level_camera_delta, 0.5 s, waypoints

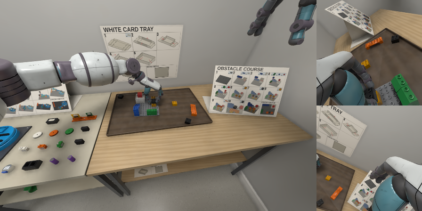R 310 39 346, 0 100 0, 3 0 100, 119, tips 21 -14 152, 30 130 154, 6 130 155. L -29 441 561, 1 100 -1, -99 1 -14, 26, tips 21 -32 153, 30 -78 155, 6 -80 154. Base. Head 2 41. Camera 507, 0 66 75, 100 0 0

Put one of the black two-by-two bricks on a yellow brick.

R500500500t500500500 L499506501500500499485t503474492i499518494m500507497 B500500500
